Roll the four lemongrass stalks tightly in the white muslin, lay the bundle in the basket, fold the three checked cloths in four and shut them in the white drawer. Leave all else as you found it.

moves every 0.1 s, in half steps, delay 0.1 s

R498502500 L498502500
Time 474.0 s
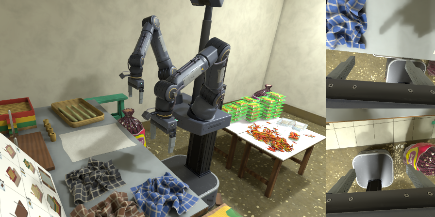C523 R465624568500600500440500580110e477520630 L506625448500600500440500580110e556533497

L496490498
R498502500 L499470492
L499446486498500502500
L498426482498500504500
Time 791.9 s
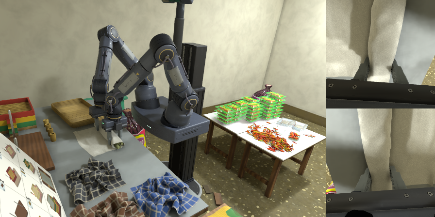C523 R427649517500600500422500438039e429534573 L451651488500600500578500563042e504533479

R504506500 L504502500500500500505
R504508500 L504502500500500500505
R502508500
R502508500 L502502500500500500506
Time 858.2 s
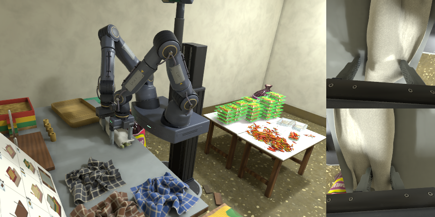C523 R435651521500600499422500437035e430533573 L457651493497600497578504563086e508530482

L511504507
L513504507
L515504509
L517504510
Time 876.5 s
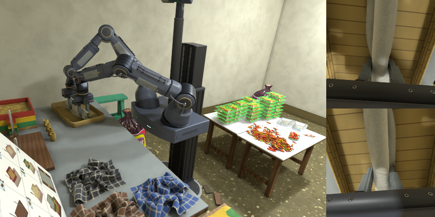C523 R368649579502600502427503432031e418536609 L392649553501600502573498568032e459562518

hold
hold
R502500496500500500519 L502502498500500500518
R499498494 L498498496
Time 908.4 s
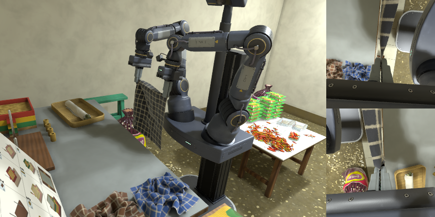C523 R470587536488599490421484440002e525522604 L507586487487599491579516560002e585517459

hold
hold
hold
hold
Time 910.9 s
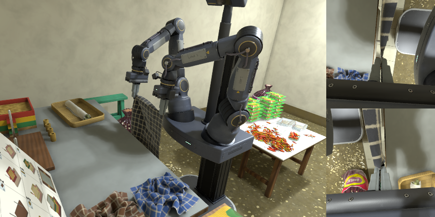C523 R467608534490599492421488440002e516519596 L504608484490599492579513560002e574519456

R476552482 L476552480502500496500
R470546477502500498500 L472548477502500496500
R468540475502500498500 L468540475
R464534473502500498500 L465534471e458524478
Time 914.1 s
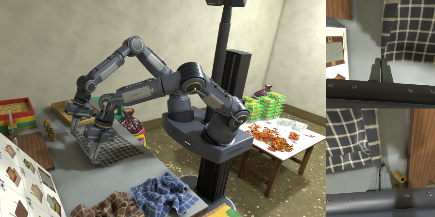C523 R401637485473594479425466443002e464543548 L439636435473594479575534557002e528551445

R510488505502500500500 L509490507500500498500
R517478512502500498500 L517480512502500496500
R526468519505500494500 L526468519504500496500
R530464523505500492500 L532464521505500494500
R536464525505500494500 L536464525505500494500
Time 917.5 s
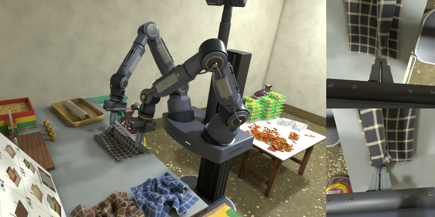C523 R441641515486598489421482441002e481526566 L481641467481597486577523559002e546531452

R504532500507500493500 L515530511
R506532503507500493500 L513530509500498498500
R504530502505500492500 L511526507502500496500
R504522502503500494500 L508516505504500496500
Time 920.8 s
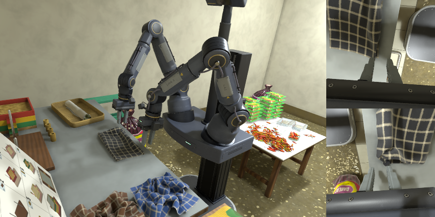C523 R452640523490599492421488440026e486523571 L489640474487599489579517559026e549529452

R476460480 L476462480
R485476487 L483478486
hold
L502498500
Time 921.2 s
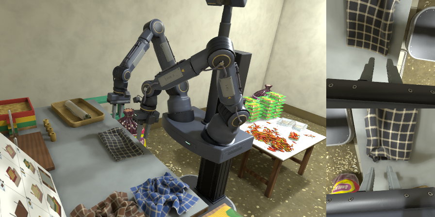C523 R447631519490599492421488440026e487522572 L484631470487599490579517559026e551529451

hold
R500498500
hold
R502502498500500500524
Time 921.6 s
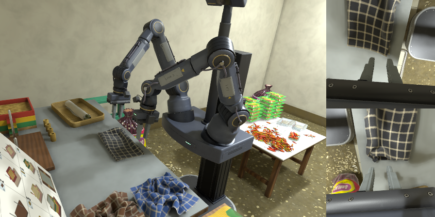C523 R447631519490599492421488440026e487522572 L484631470487599489579517559026e551529451

R507510493502500496500
R509518487505500494500
R512524483507500493500
R514528483507500491500
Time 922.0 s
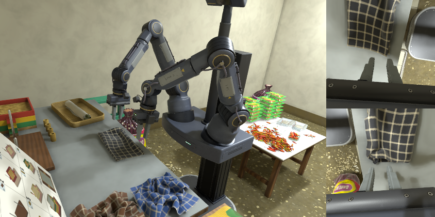C523 R447634518493600494421491440028e485523570 L484631470487599489579517559026e551529451

R514530481507500491500
R512530483507500493500e478516460
R509532489
R505534494500500498500
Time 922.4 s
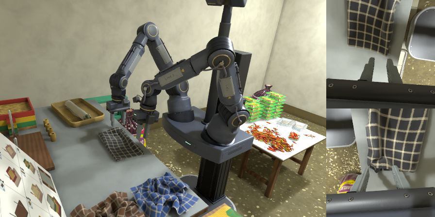C523 R450640514499600499420499440050e480526562 L484631470487599489579517559026e551529451

R504536500
R502530500
R502520500
R502510500
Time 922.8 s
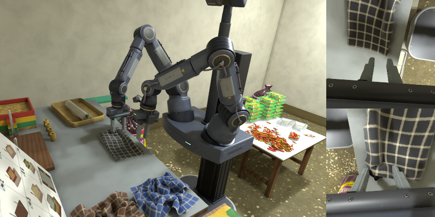C523 R450647513500600500420500440050e476529558 L484631470487599489579517559026e551529451

hold
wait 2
R502498500500500500496
hold
hold
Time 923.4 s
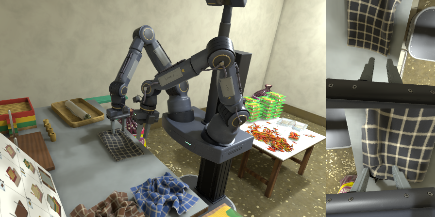C523 R450649513500600500420500440050e476530557 L484631470487599489579517559026e551529451

R500500500500500500496
R500500500500500500496
R502498502500500500496
R502498502500500500496
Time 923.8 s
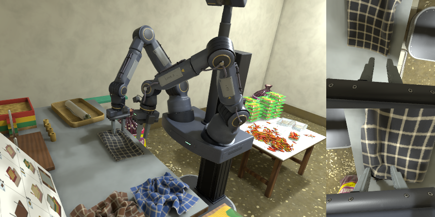C523 R450649513500600500420500440042e475530557 L484631470487599489579517559026e551529451

R502498500500500500496
R502498500500500502496
R502498500500500502496
R502498500500500500496
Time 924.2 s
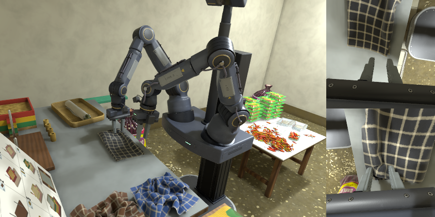C523 R450649513500600500420500440034e476530557 L484631470487599489579517559026e551529451

R502500500500500500496
R502500500500500500496
R502498500500500500496
R502498500500500500496
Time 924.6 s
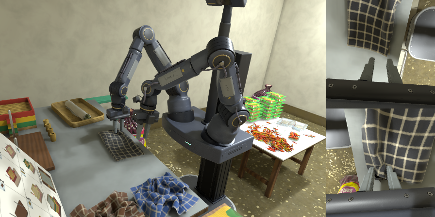C523 R450649513500600500420500440026e476530557 L484631470487599489579517559026e551529451

R502498500500500500496
R502498500500500500496
R502498500500500500496
R502498500500500500496
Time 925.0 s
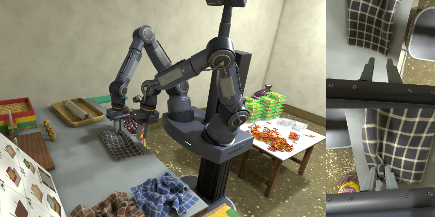C523 R450649513500600500420500440018e476530557 L484631470487599489579517559026e551529451

R502498500500500500496
R500500500500500500496
R500500502500500500497
hold
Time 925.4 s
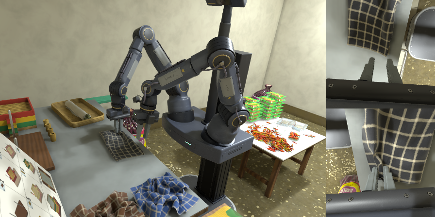C523 R450649513500600500420500440011e476530557 L484631470487599489579517559026e551529451

R502498500500500502497
hold
R502498500500500500500
hold
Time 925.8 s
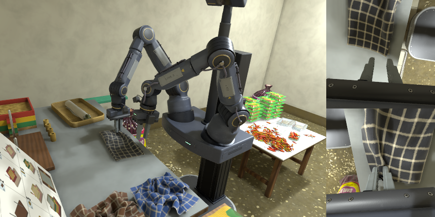C523 R450649513500600500420500439010e476530557 L484631470487599489579517559026e551529451

hold
hold
R500492500
R496486500
R492478499
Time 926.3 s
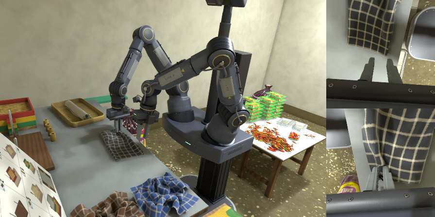C523 R450648513500600500420500440010e476530557 L484631470487599489579517559026e551529451

R488476497
R486478495
R482484494
R477488492
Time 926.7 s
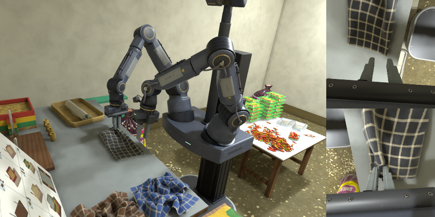C523 R447644513500600500420500440010e477529559 L484631470487599489579517559026e551529451

R475494490
R477496488
R477498488
R475502488
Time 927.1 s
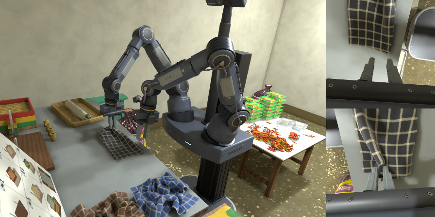C523 R442643510500600500420500440010e475531558 L484631470487599489579517559026e551529451

R475506488
R479508488
R481510488
R485508491
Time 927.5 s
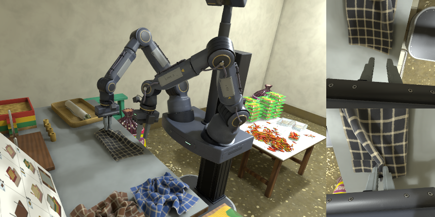C523 R437644508500600500420500440010e472533555 L484631470487599489579517559026e551529451

R490504495
hold
hold
hold
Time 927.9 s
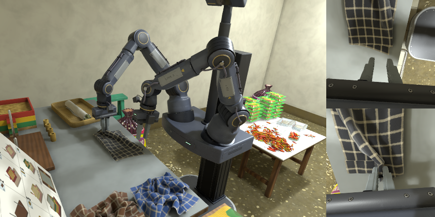C523 R434645506500600500420500440010e470535554 L484631470487599489579517559026e551529451

R496494496 L502504502502500498500
R489486489 L502508502504500496500
R482480482 L502512502505500494500
R478476478 L504514502507500493500
R474480478 L504518504507500491500
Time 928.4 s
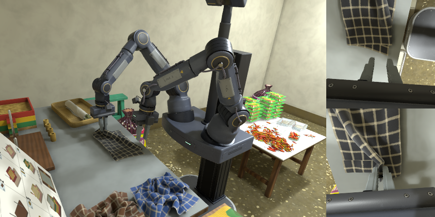C523 R432643504500600500420500440010e470536553 L484633470489599492579514560026e550530450

R474486478 L504518502507500491500
R472500479 L504516504507500491500
R474510478 L504516502509500491500
R480512482 L504512502507500493500
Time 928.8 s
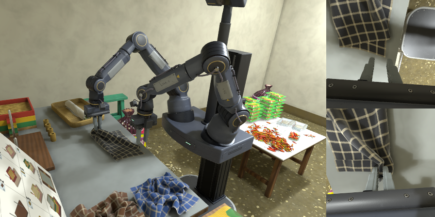C523 R427640500500600500420500440010e467538550 L484636470495600496580506560026e546533448

R487508489 L502508502503500494500
hold
R500500500
hold
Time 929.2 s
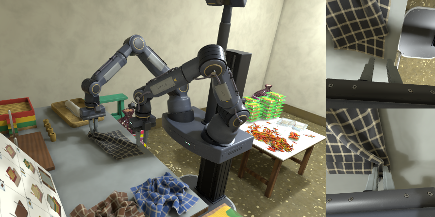C523 R423643497500600500420500440010e465541548 L484639471500600500580500560026e544536446

hold
R502498500500500500524
R502496500
R502492500
R502488500
R504478502
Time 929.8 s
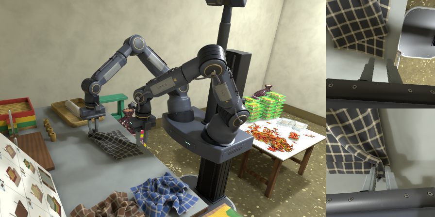C523 R423642497500600500420500440026e465541548 L485639471500600500580500560026e544535446

R508468505
R519460514
R530458523
R545468532
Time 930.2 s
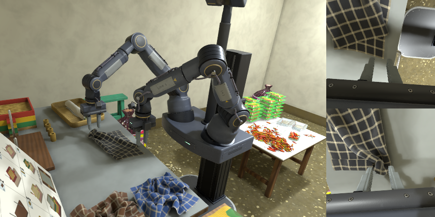C523 R424637498500600500420500440034e468538550 L485639471500600500580500560026e544535446

R555482539
R562498546
R566508550
R566518548
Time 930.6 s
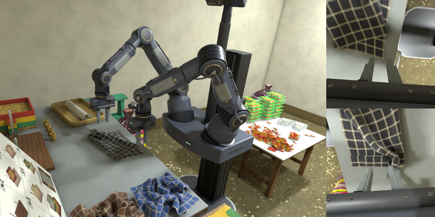C523 R434633506500600500420500440034e475531558 L485639471500600500580500560026e544536446

R560524544
R549524535
R534518525
R519510514
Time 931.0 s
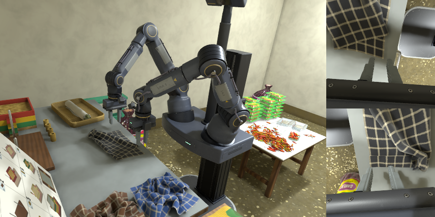C523 R446637515500600500420500440034e480527564 L485639471500600500580500560026e544536446

hold
hold
hold
R503502494500500500503 L502504500500500502506
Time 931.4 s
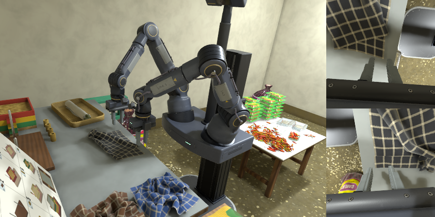C523 R449639517500600500420500440034e480526564 L485639471500600500580500560026e544536446

R503506488 L502510500500498502500
R504510482 L500518498
R506512480 L498522498
R506516476 L498524498500498502500
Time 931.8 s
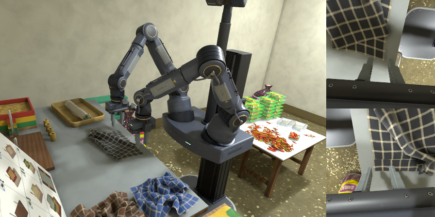C523 R449640514500600500420500440037e479527562 L484642471500600500579501561032e543536446

R506516476 L500524500
R504518480 L500522500498498502500
R503518484 L500522500498498502500
R503522488 L500522500
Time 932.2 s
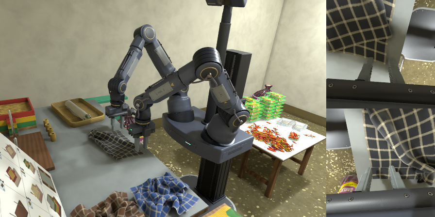C523 R450644509500600500420500440037e477529558 L484647470498600499579502562032e540538446

R505522492 L502522500
R504518496 L500516500
R502510500 L502510500
R502504500
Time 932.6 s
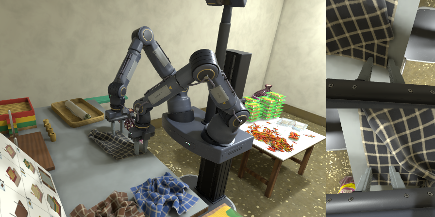C523 R450649508500600500420500440037e475531554 L484651470498600499578502562032e538540447

L502500500
hold
hold
L502500500500500500492
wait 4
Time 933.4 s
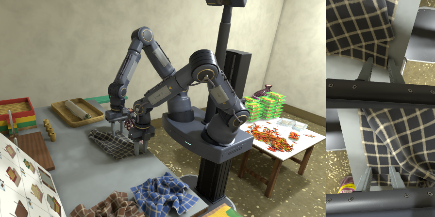C523 R450649508500600500420500440037e474531554 L484651470498600499578502562032e538540447

hold
L502498502500500502492
hold
L502500500500500500492
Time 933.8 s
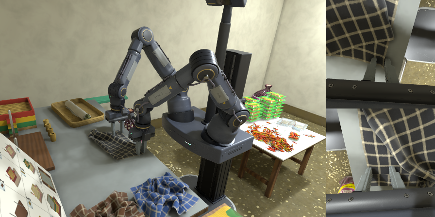C523 R450649508500600500420500440037e474531554 L484651470498600499578503562017e538540447

hold
L502498500500500500497
hold
L502500500500500500497
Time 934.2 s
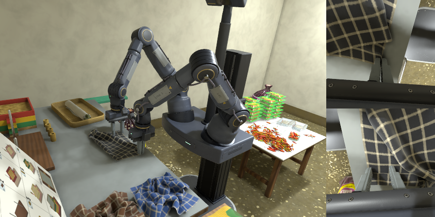C523 R450649508500600500420500440037e474531554 L484651470498600499578503562002e538540447

hold
hold
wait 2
R500506502
R500512504
